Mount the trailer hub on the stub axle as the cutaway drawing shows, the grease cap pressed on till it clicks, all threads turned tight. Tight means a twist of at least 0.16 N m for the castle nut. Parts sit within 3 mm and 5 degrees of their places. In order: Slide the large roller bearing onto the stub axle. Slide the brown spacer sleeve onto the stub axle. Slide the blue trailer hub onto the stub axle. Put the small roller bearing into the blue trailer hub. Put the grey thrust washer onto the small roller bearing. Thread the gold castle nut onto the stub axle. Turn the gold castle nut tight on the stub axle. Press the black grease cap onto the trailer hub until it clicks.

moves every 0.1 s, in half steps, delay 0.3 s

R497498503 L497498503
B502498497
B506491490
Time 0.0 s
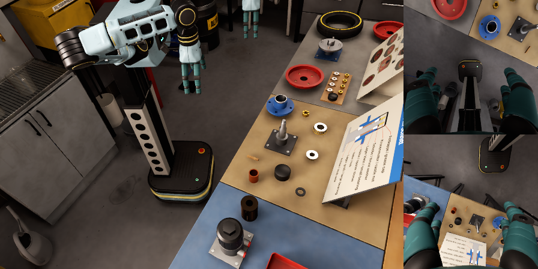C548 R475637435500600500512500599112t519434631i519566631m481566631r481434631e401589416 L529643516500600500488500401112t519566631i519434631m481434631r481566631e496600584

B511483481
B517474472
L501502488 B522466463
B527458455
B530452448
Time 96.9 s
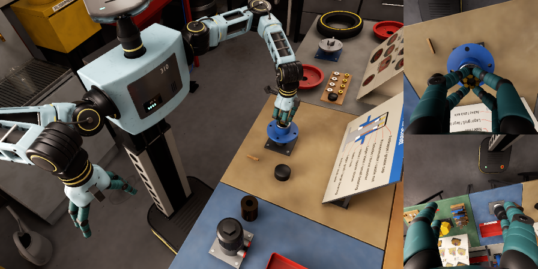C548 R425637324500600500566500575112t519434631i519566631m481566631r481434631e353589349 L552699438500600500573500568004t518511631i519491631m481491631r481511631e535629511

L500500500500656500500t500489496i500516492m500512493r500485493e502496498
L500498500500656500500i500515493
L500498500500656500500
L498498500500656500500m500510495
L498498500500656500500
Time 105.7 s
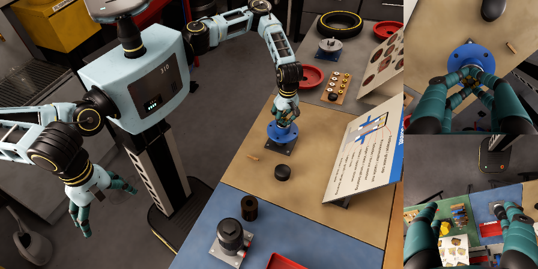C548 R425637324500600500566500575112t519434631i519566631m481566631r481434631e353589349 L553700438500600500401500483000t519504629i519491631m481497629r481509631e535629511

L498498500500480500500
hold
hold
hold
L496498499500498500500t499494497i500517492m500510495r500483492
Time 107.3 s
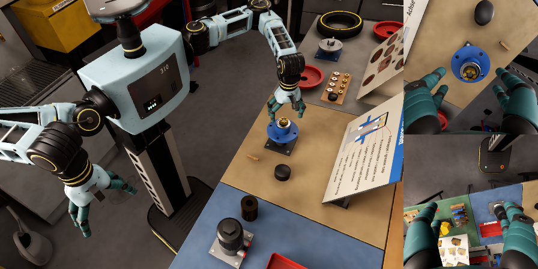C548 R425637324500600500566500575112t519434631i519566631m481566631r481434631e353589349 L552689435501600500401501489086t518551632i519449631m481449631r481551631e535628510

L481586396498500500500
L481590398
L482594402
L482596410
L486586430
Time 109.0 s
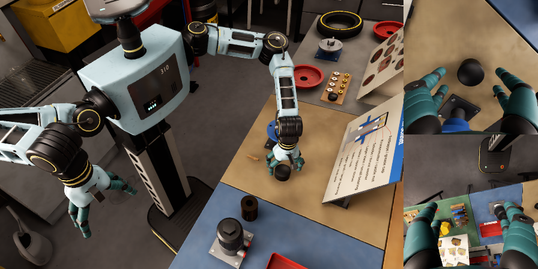C548 R425637323500600500566500575112t519434631i519566631m481566631r481434631e353589349 L546721398500600500401500489086t518551632i519449631m481449631r481551631e543641471

hold
hold
L499520504t500490500i500512500m500511500r500489500
L499540504
L499548504t500490500i500512500m500511500r500489500
L498540502t500490500i500511500m500511500r500489500
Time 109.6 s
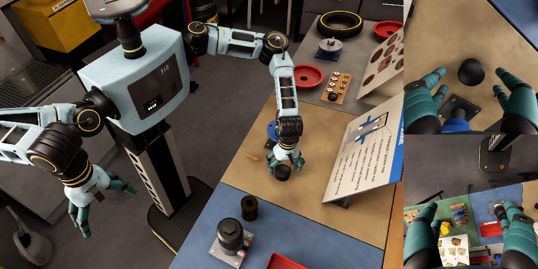C548 R425637324500600500566500575112t519434631i519566631m481566631r481434631e353589349 L547721398500600500401500489085t518551632i519449631m481449631r481551631e543641471

L498524502t500489500i500512500m500511500r500489500
Lt500489500i500512500m500512500r500489500
Lt500489500i500511500m500512500r500489500
Lt500493498i500511498m500511498r500489498
Lt500485495i500525492m500523493r500476492
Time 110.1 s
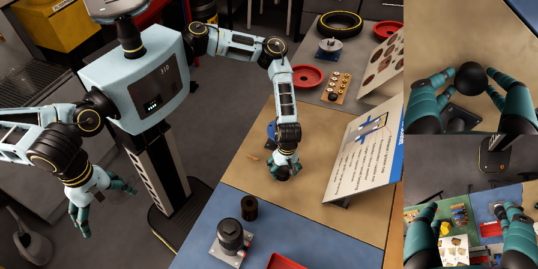C548 R425637324500600500566500575112t519434631i519566631m481566631r481434631e353589349 L547729398500600500401500489050t518533632i519467631m481466631r481534632e542644469

Lt500476491i500537484m500536485r500464485
L502486502i500537484m500536485r500464485
L501460504
L501428515
L500398527
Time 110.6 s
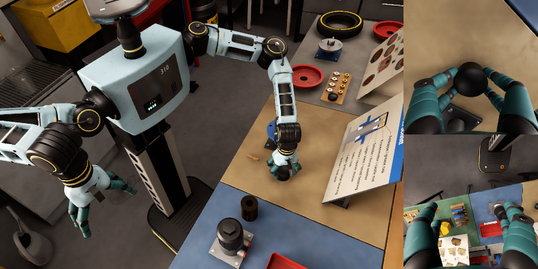C548 R425637324500600500566500575112t519434631i519566631m481566631r481434631e353589349 L547729398500600500401500489041t519528630i519471631m481471631r481529631e542645469

L505382544
L507378563
L510382578
L511390592502500502500
L513398601
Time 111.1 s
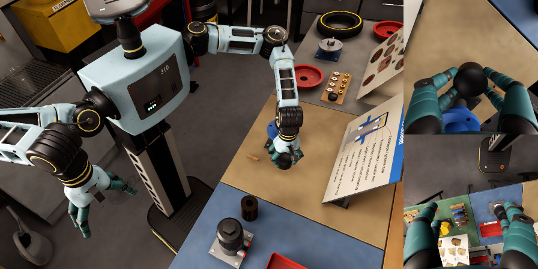C548 R425637323500600500566499575112t519434631i519566631m481566631r481434631e353589349 L547712403501600499401501489041t519528630i519471631m481471631r481529631e544638476

L513408609
L514424614
L514448616
L512482599
L508518569
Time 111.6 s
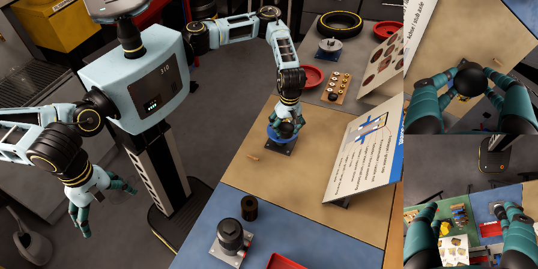C548 R425637324500600501566499575112t519434631i519566631m481566631r481434631e353589349 L550690422501600499401500489041t519528630i519471631m481471631r481529631e541629496

L504532540
L502526519
hold
hold
hold
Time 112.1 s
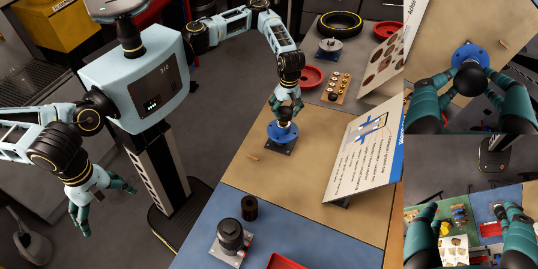C548 R425637324500600500566500575112t519434631i519566631m481566631r481434631e353589349 L552689438500600500401500489041t519528630i519471631m481471631r481529631e534627512

hold
L498500502
hold
L498500500
L498500500
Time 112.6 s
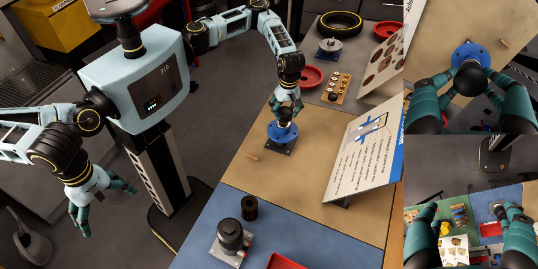C548 R425637324500600500566500575112t519434631i519566631m481566631r481434631e353589349 L552690438500600500401500489041t519528630i519471631m481471631r481529631e534628512

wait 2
L498516502
L498530502
L498540502t499479493i501537484m501535485r501465485
L498538502
L498532502
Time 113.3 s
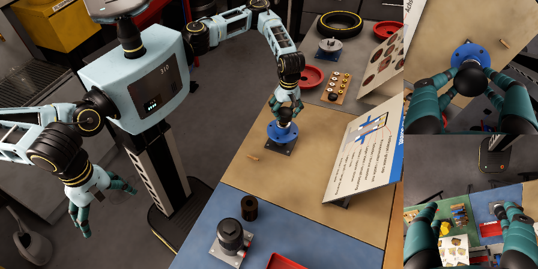C548 R425637324500600500566500575112t519434631i519566631m481566631r481434631e353589349 L552691438500600500401500489041t519528630i519471631m481471631r481529631e534628512

L500522502
L498518502
L498516502i501536484m501535485r501465485
L498516502i501536484m501535485r501465485
L500518502i501536484m501535485r501465485
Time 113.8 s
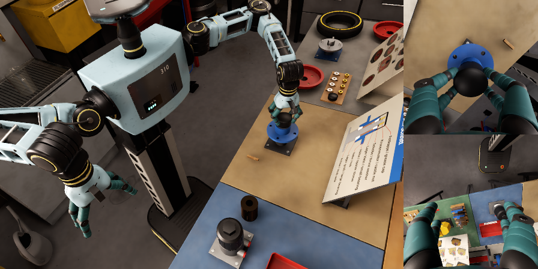C548 R425637324500600500566500575112t519434631i519566631m481566631r481434631e353589349 L552698438500600500401500489041t519528630i519471631m481471631r481529631e534629511

L500518502i501536484m501535485r501465485
Li501536484m501535485r501465485
L500508502t499478492i500535485
L500502502
L500498502
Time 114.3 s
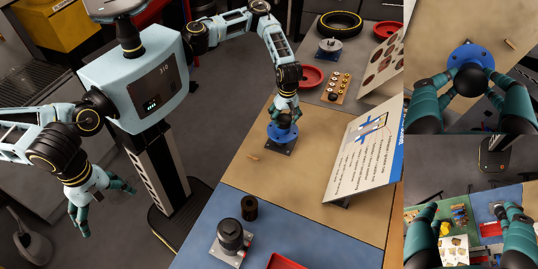C548 R425637324500600500566500575112t519434631i519566631m481566631r481434631e353589349 L552700438501600500401501489041t519528630i519471631m481471631r481529631e535630511

L500494502
hold
hold
L498494502
hold
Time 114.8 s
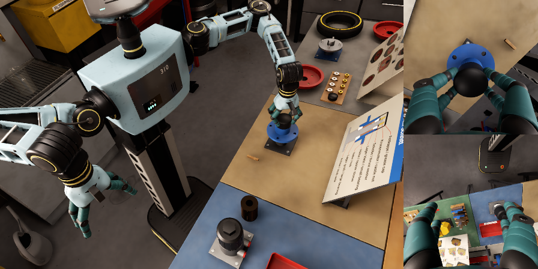C548 R425637324500600500566500575112t519434631i519566631m481566631r481434631e353589349 L552699438500600500401500489041t519528630i519471631m481471631r481529631e535630511

hold
L498498502500500500500
hold
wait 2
L498498502500500500500
hold
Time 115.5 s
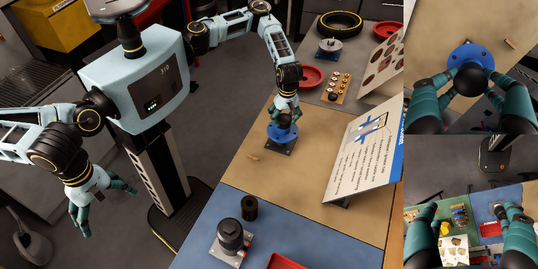C548 R425637324500600500566500575112t519434631i519566631m481566631r481434631e353589349 L552699438501600501401501489041t519528630i519471631m481471631r481529631e535630511

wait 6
L498496502t500482495i500529490m500529490r500471490
L500494502498500502500t500493499i500512498m500511498r500488498
Lt500501500i500499500m500499500r500501500
L500492502t500503500i500497500m500497500r500503500
L498472502t500504500i500496500m500495500r500504500
L498446502t499515500i500485500m500484500r500515500
L491414504t499517500i500484500r500517499
L481392510t499511501i500489500m500489500r500511500
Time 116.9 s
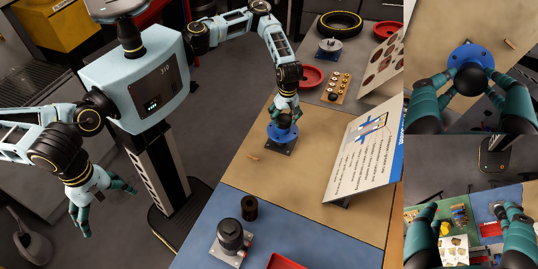C548 R425637324500600500566500575112t519434631i519566631m481566631r481434631e353589349 L552699438500600500401500489046t520531630i519469631m481469631r481532631e534630511

L463384519m500496500r500504500
L445388527t500499500
L441410528t500499500r500499500
L449434526
L468462518
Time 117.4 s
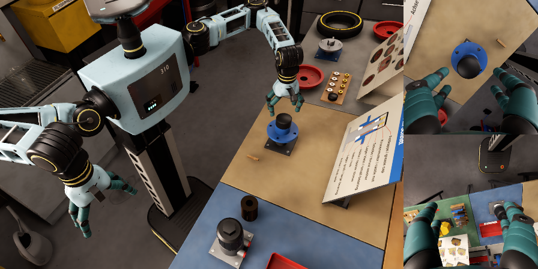C548 R425637324500600500566500575112t519434631i519566631m481566631r481434631e353589349 L550682439501600499401500489076t519547631i519454631m481455631r481546631e532627514

hold
hold
hold
hold
hold
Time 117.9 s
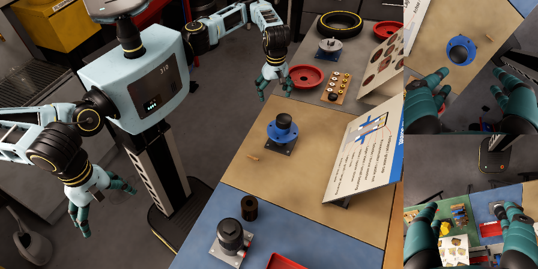C548 R425637324500600500566500575112t519434631i519566631m481566631r481434631e353589349 L541669444501600499401501489075t519546631i519454631m481454631r481546631e529624519

hold
hold
L498498502
hold
hold
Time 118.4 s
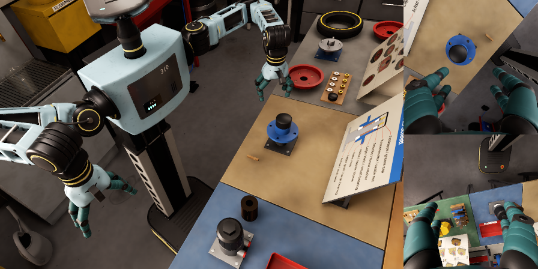C548 R425637324500600500566500575112t519434631i519566631m481566631r481434631e353589349 L541669444500600500401500489075t519546631i519454631m481454631r481545631e529624519

hold
hold
L498498502
hold
hold
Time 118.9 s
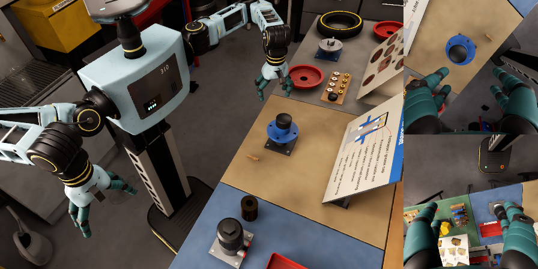C548 R425637324500600500566500575112t519434631i519566631m481566631r481434631e353589349 L541669444500600500401500489075t519546631i519454631m481454631r481545631e529624519

hold
hold
hold
hold
hold
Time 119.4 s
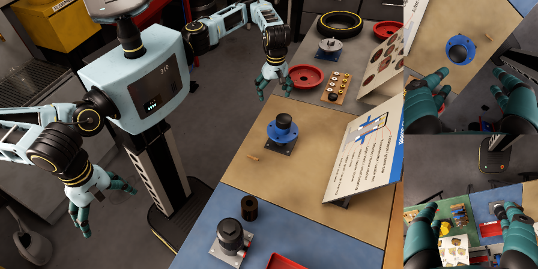C548 R425637324500600500566500575112t519434631i519566631m481566631r481434631e353589349 L541669444500600500401500489075t519546631i519454631m481454631r481545631e529624519

done
